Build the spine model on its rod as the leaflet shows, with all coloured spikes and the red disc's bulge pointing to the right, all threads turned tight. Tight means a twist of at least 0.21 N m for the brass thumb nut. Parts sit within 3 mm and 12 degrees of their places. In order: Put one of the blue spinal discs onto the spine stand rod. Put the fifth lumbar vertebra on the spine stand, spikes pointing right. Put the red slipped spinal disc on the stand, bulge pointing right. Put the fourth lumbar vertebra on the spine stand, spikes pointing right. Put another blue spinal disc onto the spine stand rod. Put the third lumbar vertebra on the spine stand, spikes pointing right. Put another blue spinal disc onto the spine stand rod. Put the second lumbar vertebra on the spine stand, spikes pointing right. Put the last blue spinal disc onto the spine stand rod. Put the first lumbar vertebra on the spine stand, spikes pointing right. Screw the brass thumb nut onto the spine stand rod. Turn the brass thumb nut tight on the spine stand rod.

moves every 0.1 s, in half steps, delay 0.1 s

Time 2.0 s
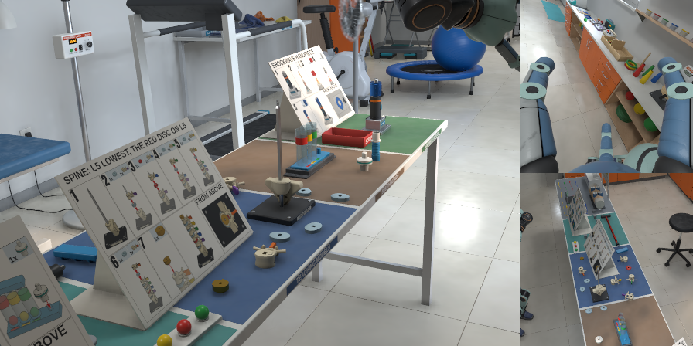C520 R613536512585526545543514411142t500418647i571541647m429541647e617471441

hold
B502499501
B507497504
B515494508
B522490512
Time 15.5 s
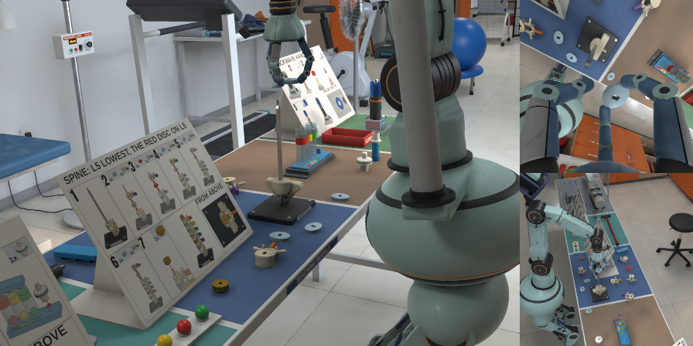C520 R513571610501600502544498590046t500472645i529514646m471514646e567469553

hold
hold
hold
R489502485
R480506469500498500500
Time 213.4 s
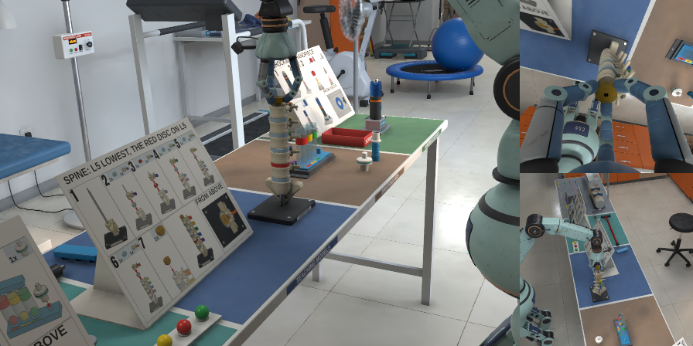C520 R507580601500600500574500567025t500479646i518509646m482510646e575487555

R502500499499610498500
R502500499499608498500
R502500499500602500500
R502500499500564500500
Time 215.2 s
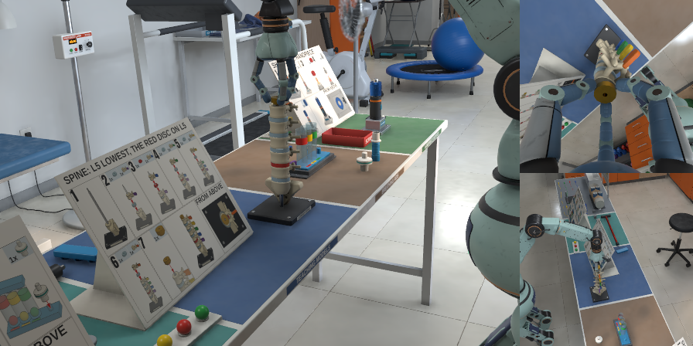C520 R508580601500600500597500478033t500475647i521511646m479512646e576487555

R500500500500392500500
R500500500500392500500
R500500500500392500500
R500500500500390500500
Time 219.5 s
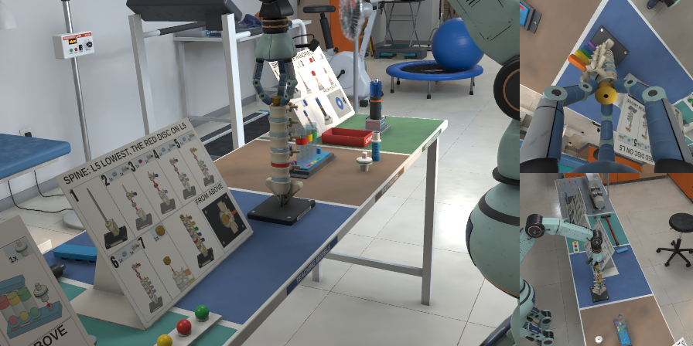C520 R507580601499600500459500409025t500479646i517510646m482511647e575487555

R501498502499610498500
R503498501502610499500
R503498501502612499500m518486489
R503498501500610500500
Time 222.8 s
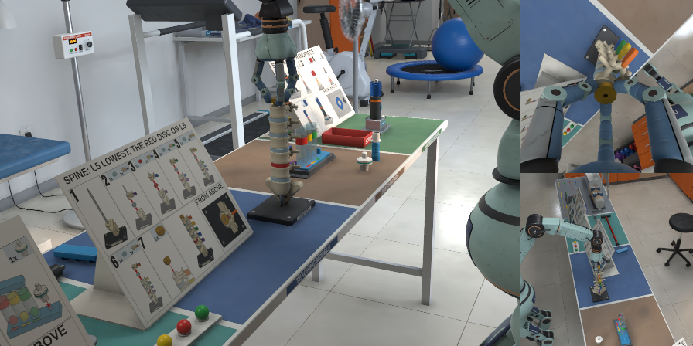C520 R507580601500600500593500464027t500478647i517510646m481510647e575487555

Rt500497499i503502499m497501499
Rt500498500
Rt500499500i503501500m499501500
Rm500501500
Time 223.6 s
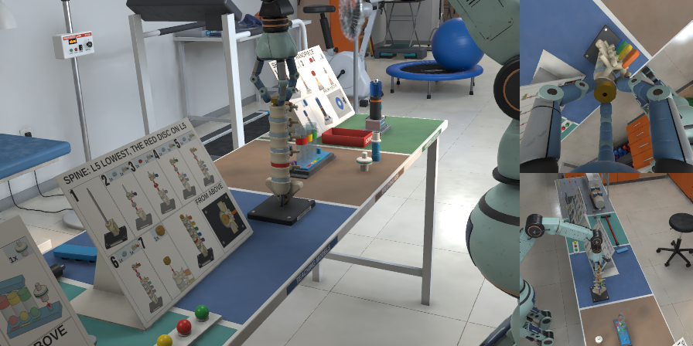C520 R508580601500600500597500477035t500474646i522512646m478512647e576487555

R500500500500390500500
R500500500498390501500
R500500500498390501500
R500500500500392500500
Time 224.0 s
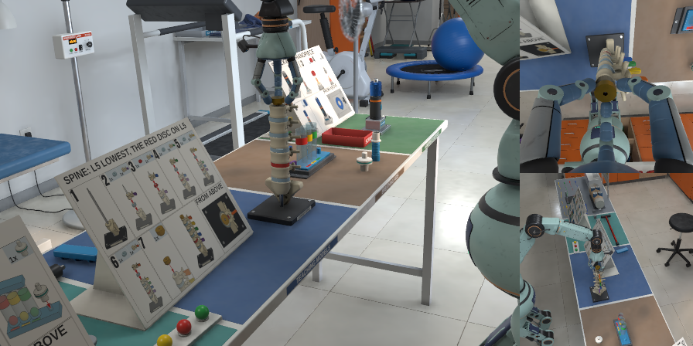C520 R508580601500600500583500556035t500474646i522512646m478513647e575487555

R500500500500390500500
R500500500500392500500
R500502500500390500500
R500500500500392500500
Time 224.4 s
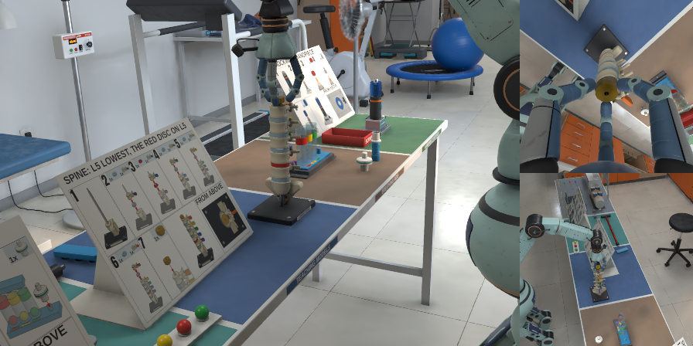C520 R508580601500600500514500599035t500474646i522512646m478513647e575487555

R500500500498388501500
R500500500498390501500
R500500500500390500500
R500500500500390500500
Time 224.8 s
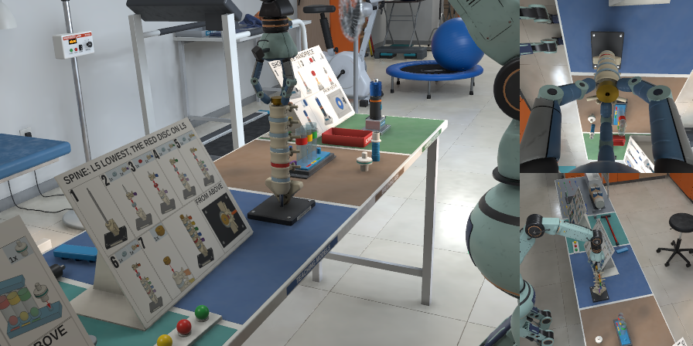C520 R508580601500600500437500578035t500474646i522513646m478513647e576487555

R500500500500392500500
R500500500500390500500
R500500500500392500500
R500500500500388500500
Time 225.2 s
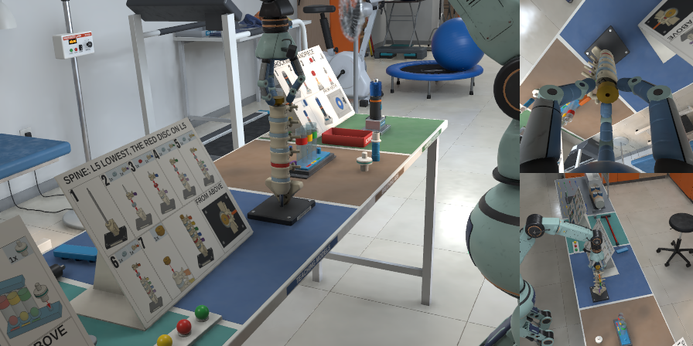C520 R508580601500600500400500506035t500474646i522513646m478513647e576487555

R500500500500390500500
R500500500500392500500
R500500500500390500500
R500500500500392500500
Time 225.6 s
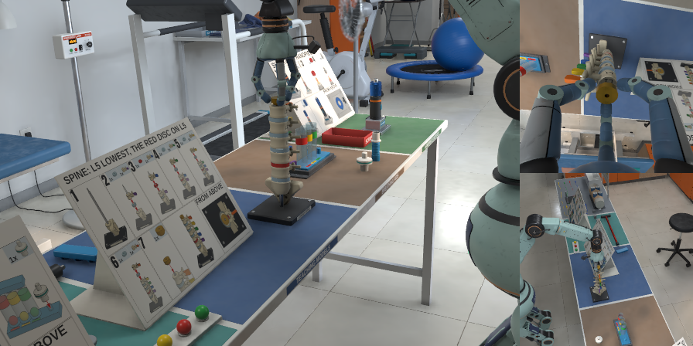C520 R508580601500600500430500429035t500474646i522513646m478513647e576487555

R500502500500390500500
R500502500500392500500
R500500500500390500500
R500498500500390500500
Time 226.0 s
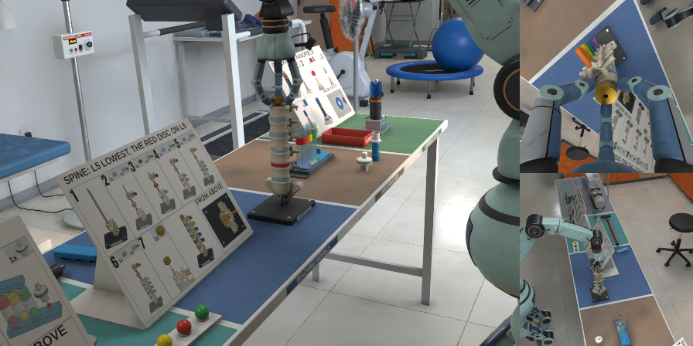C520 R508580601500600500504500400035t500474646i522513646m478513647e575487555

R500500500500400500500t500505500i496498500m505498500
R500500500500438500500
R500500500500478500500t500505500i496498500m505497500
Rt500499500i496498500m500500499
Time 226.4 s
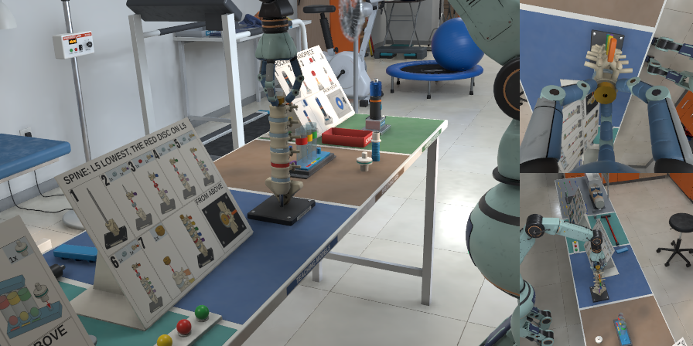C520 R508580601500600500567500425030t500477647i520511646m480512647e575487555

Ri496498500m500500499
Rt500505498i497498498m506497497
Rt500512496i491495495m513493495
Rt500514495i488493493m516491493
hold
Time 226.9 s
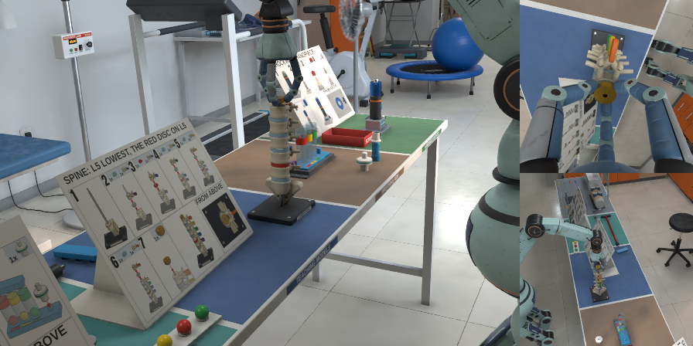C520 R508580601500600500568500427027t500478647i517510646m481511646e575487555

Rm515491493
hold
hold
R500500500500546500500
R500500500500592500500
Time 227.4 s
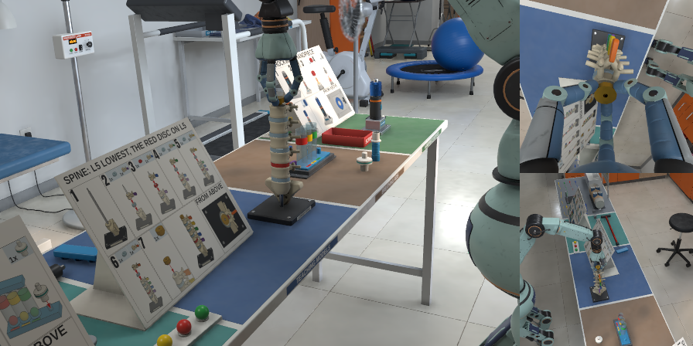C520 R507580601500600500565500424026t500479647i517510646m481511646e575487555

R500500500500610500500t500512495i487493493m514489493
R500500500500610500500t500514494i484492492m515487492
R500500500500608500500t500515493i482491490m517486490
R501500502500610500500t500516493m518486490
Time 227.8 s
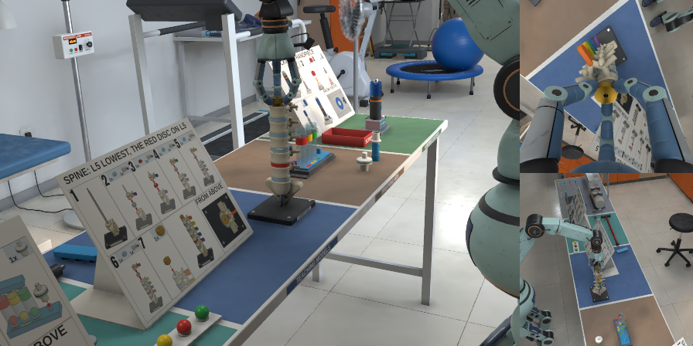C520 R507580601500600500489500401026t500479646i517510646m482512646e575487555

R501498502500612500500
R501498502500612500500i482490490
R501500502500610500500
R501498502499610498500
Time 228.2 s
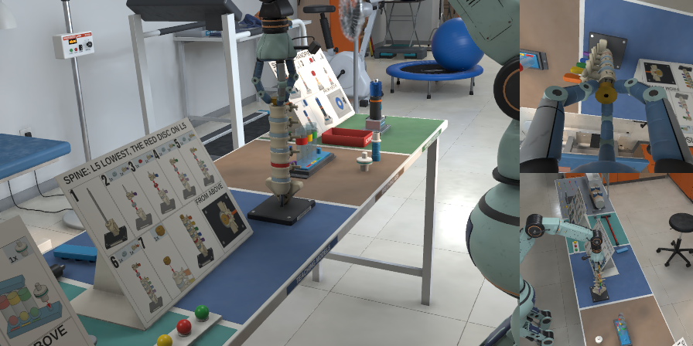C520 R507580601499600500419500442025t500480646i517510646m482512646e575487555

R503498501499608498500
R503500501500610500500t500515493m517484489
R503498501500612500500
R503498501500612500500
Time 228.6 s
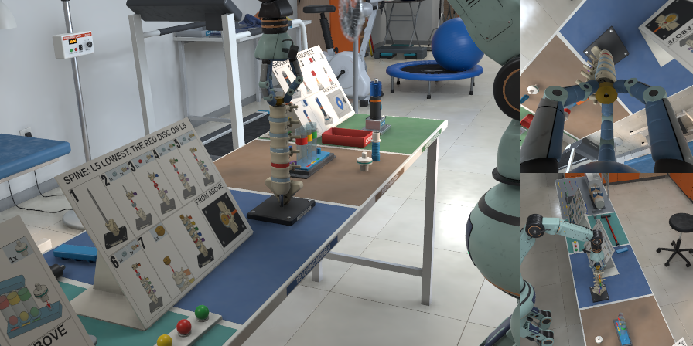C520 R507580601500600500402500521025t500480646i518510646m482512646e575487555

R503498501500610500500i481491489
R503498501500610500500
R503498501500610500500
R503498501499608498500
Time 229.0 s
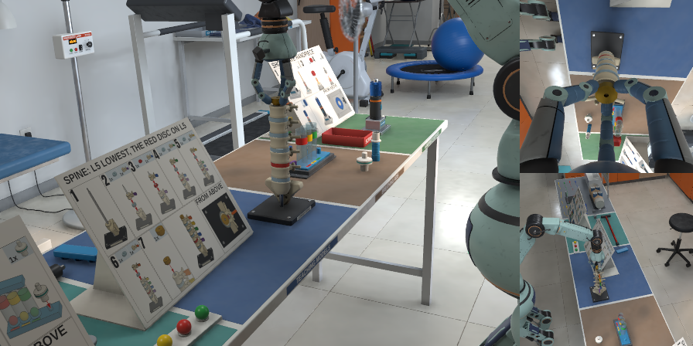C520 R507580601499600500450500587025t500480646i518510646m482511646e575487555

R504498501499608498500
R504498501502610499500
R504498501502610499500
R504498501500610500500
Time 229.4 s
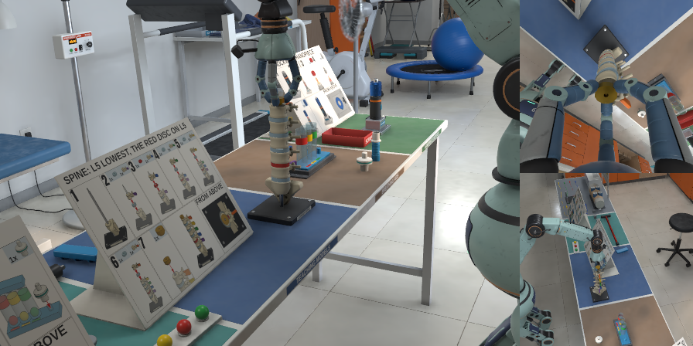C520 R507580601500600500530500595025t500479646i518510646m482511646e575487555

R504498499500610500500i480491490m516486491
R504498499500610500500
R504498499500610500500
R502498499500610500500
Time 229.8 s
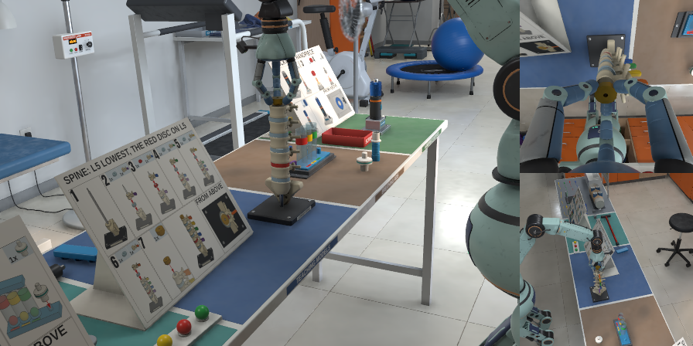C520 R507580601500600500591500542025t500479647i517510646m482510647e575487555

R502498499500610500500
R502498499499600498500
R501498497499566498500
Ri482491490m518487489
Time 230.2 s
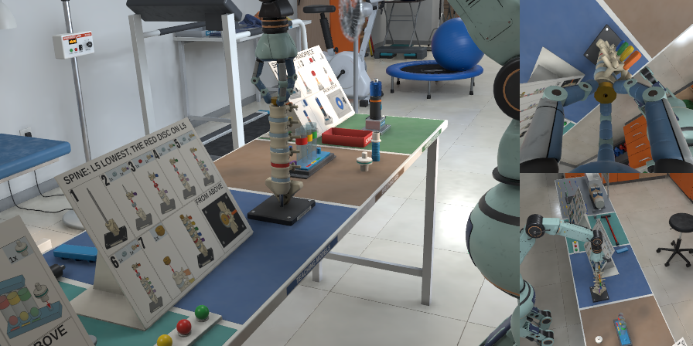C520 R507580601500600499594500467025t500479647i516510646m481510647e575487556

Rt500514494i485493492m515488492
Rt500515493i483491491m517487490
Rt500512495i486493493m514490493
Rt500504498i495498498m505496498
Rt500499500i501501500m499501500
Rt500497500i503502500m497502500
Rt500497500i503502500m496502500
Rm497501500
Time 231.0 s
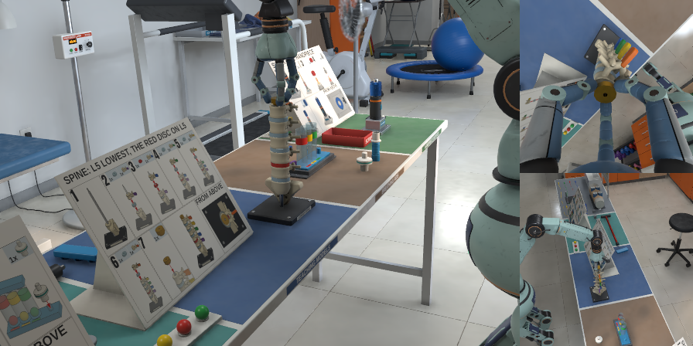C520 R508580601500600500593500464030t500476647i519511646m479511647e575487555

hold
Ri501501500m500501500
R501500502500494500500i502501500
R500500500500454500500
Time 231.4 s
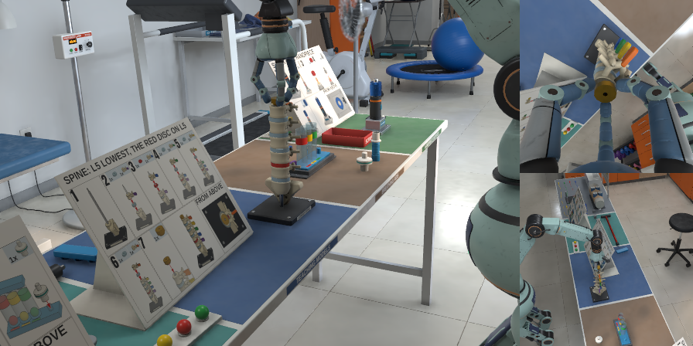C520 R508580601500600500593500464035t500474647i521512646m477512647e575487555

R500500500500412500500
R500500500501394502500
R500500500501392502500
R500500500500390500500
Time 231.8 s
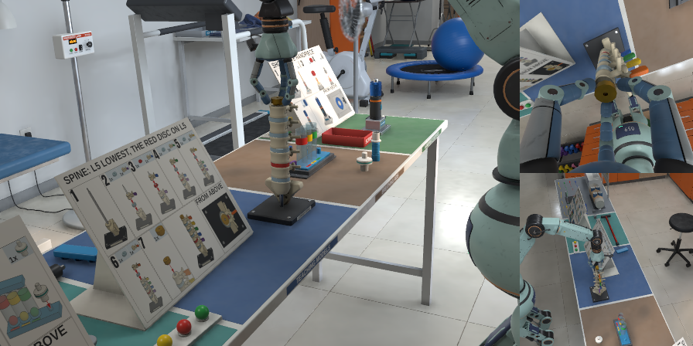C520 R508580601500600500596500527036t500474647i522513646m477513647e575487555

R500500500500390500500
R500502500500390500500
R500500500500390500500
R500500500500392500500
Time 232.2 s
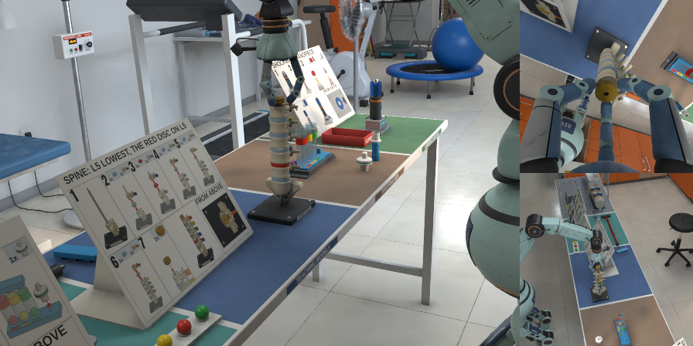C520 R508580601500600500544500590036t500474647i522513646m477513647e575487555

R500500500498390501500
R500500500498390501500
R501500502500392500500
R500500500500390500500
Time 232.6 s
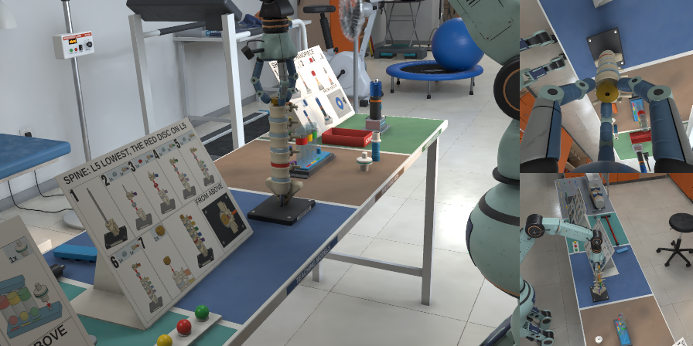C520 R508580601500600500464500593036t500474647i522513646m477513647e576487555

R500500500500390500500
R500500500500390500500
R500500500500388500500
R500500500500388500500
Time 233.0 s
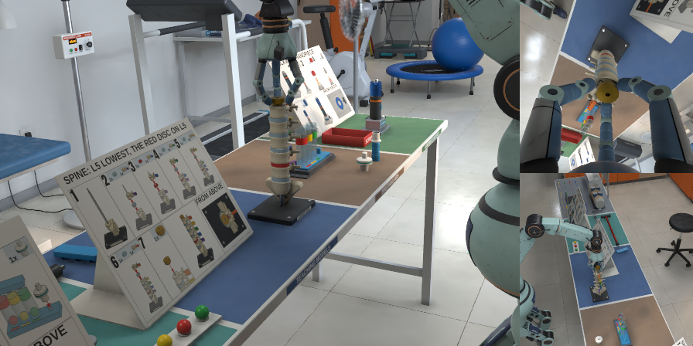C520 R508580601500600500407500536036t500474647i522513646m477513647e576487555

R500500500500390500500
R500500500500390500500
R500500500500390500500
R500502500500390500500
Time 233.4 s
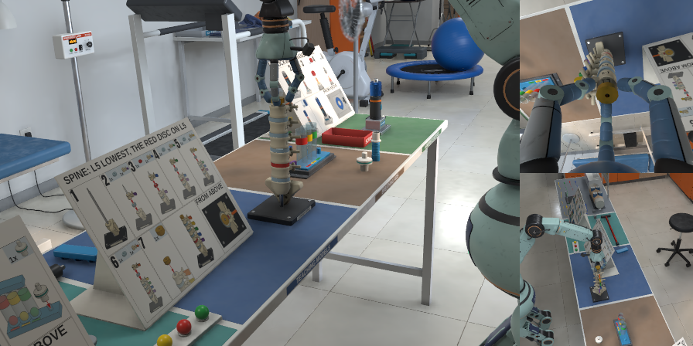C520 R508580601500600500411500454036t500474647i522513646m477513647e576487555

R500502500500392500500
R500500500500392500500
R500500500500392500500
R500500500500392500500
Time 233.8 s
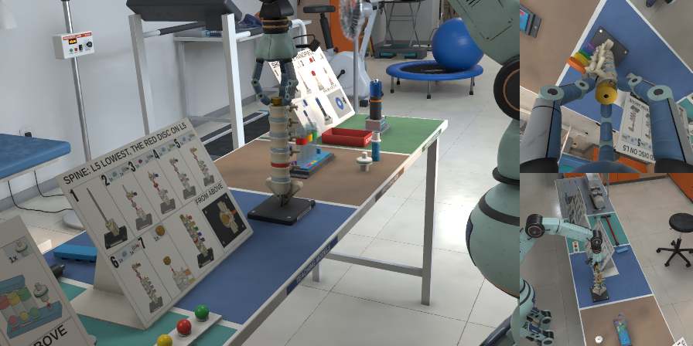C520 R508580601500600500473500404036t500474647i522513646m477513647e575487555

R500500500500390500500
R500500500500388500500
R500500500500396500500t500506499i496498500m506497499
R500500500500436500500
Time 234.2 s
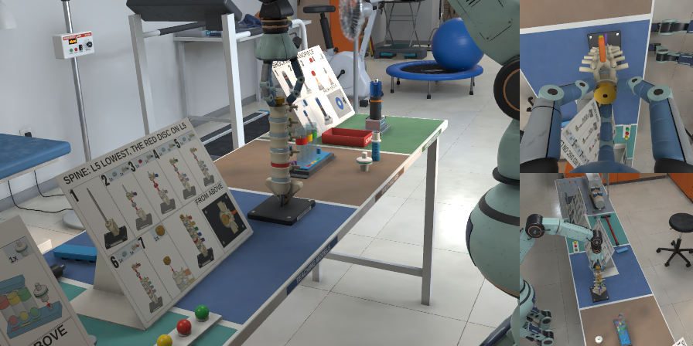C520 R508580601500600500553500415036t500474647i522513646m477513647e575487555

Rt500505500
R500500500t500499500i496498500m501500500
Ri496498500
Ri499499500m500500499
Rt500508497i494497497m509495496
Rt500513495i488493493m515492493
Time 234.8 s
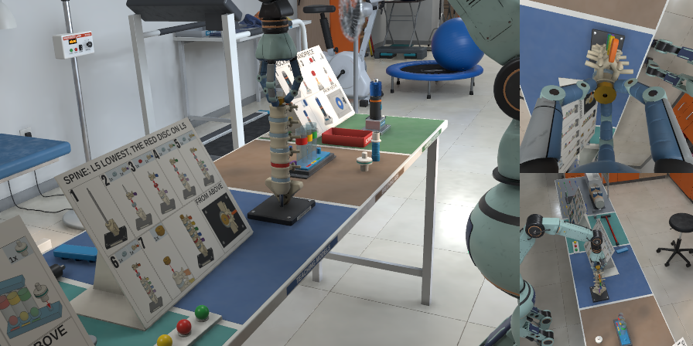C520 R508580601500600500568500426028t500477646i517510646m480511647e575487555

Rt500513495i487492493m515491493
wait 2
R500498500500546500500
R500498500500592500500
R500498500500606500500t500512495i486493493m515490492
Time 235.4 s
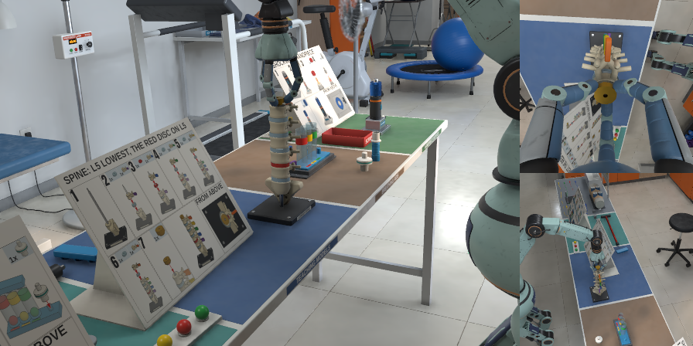C520 R508580601500600500548500412026t500478646i517509646m481512646e575487555

R500498500500608500500t500513495i484492492m516489492
R501498502500610500500t500515494i482491491m518488490
R501498502500612500500t500515493i482491490m519487489
R501498502500612500500i481490489
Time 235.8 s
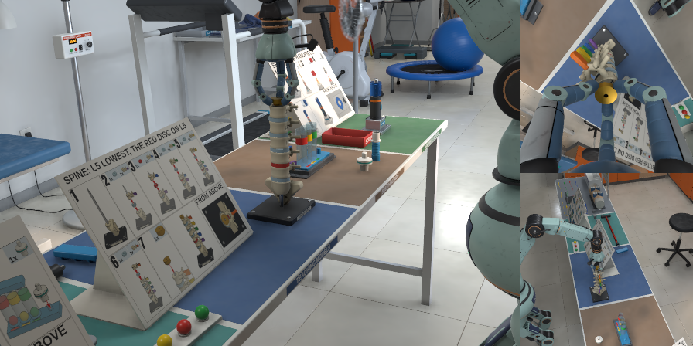C520 R507580601500600500469500405026t500480646i517510646m482512646e575487555

R500498500500610500500
R501498502499610498500
R501498502499612498500
R503498501502610499500t500514494i481491490m518486489
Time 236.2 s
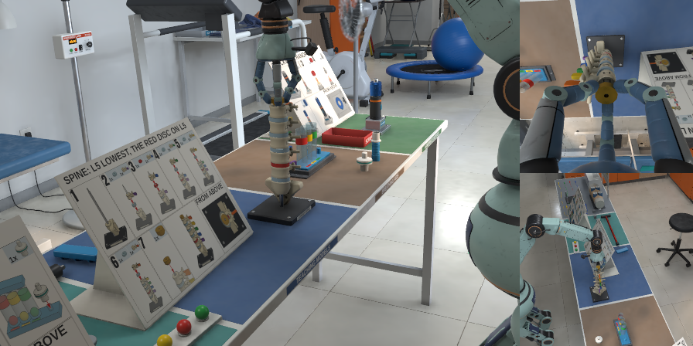C520 R507580601500600500408500460025t500480646i518510646m482513646e575487555

R503498501502608499500
R503498501500610500500
R503498501500612500500
R503498501500610500500
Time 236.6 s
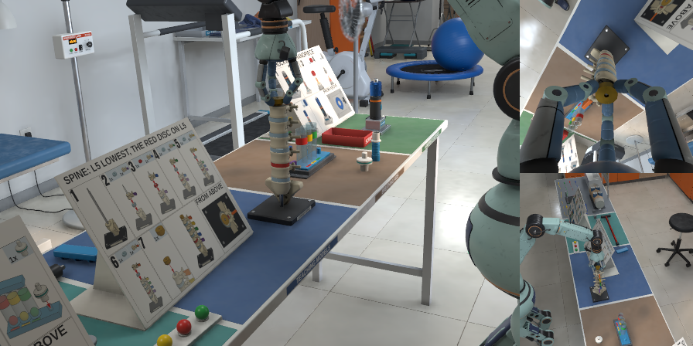C520 R507580601500600500409500541026t500480646i518510646m483513646e575487555

R503498501500610500500
R503498501500610500500
R503498501500612500500i480492490m517485490
R504498501500610500500
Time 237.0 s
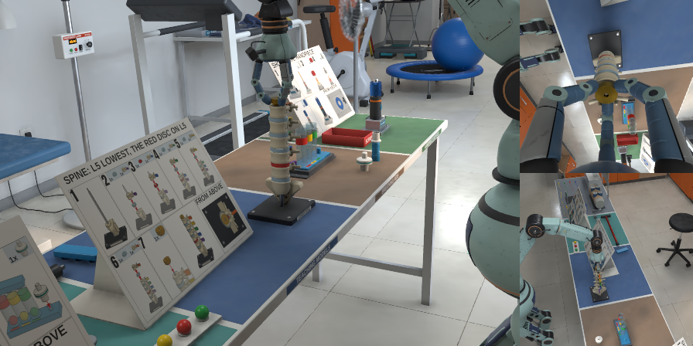C520 R507580601499600500468500595025t500479646i518510646m483512646e575487555

R504498501499610498500i479492489
R504498501499610498500
R504498499502612499500
R504498499502610499500
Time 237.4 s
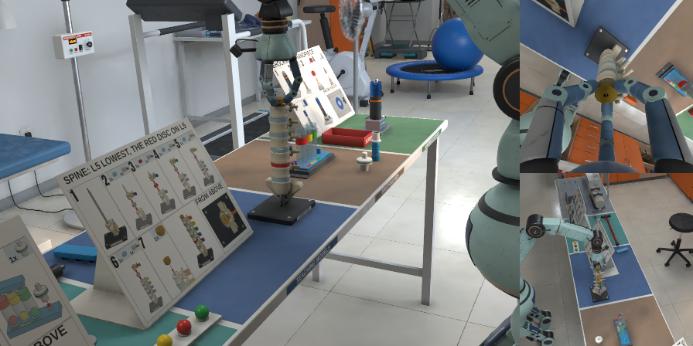C520 R507580601500600500550500587025t500479647i518510646m482511646e575487556

R502498499500608500500
R502498499500610500500
R504498499500610500500
R502498499499608498500
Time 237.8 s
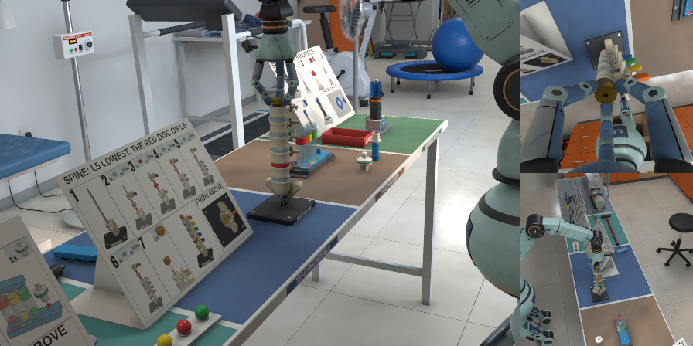C520 R507580601499600500598500522025t500479647i517510646m482511647e575487555

R502498499499602498500
R502498499500566500500
hold
Rt501513494i483494492m516489491
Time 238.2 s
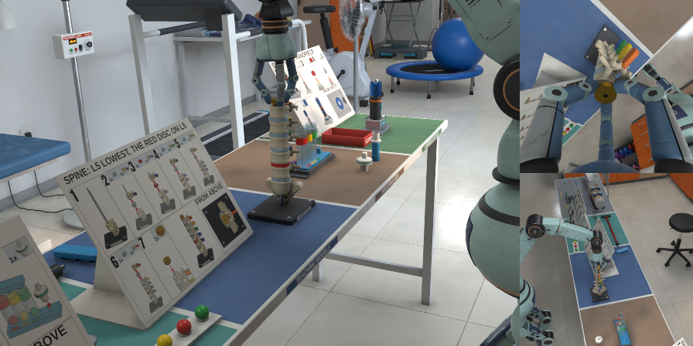C520 R507580601500600500593500464025t500479647i517510646m481511647e575487555

Rt501515493i482493491m518488490
Rt501512495i485494493m514491493
Rt500504499i495498498m505497498
Rt500499500i501500500m499500500
Rt500497500i503502500m497501500
Rt500496500i503502500m497501500
hold
Ri502501500
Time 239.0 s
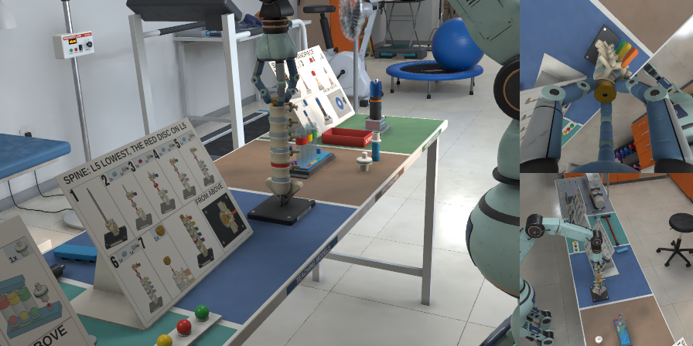C520 R508580601500600500593500464032t500475647i519511646m479512647e575487555

Ri502501500
R500500500500494500500t500500499
R500500500500452500500
R500500500500406500500
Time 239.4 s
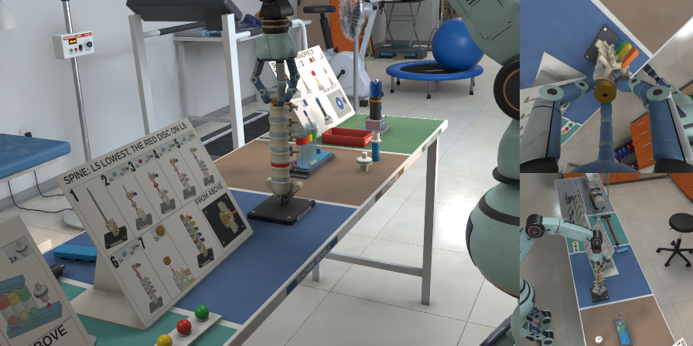C520 R508580601500600500596500470036t500474647i522513646m478513647e575487555

R500500500500386500500
R500500500500384500500
R500500500500380500500
R500500500500382500500
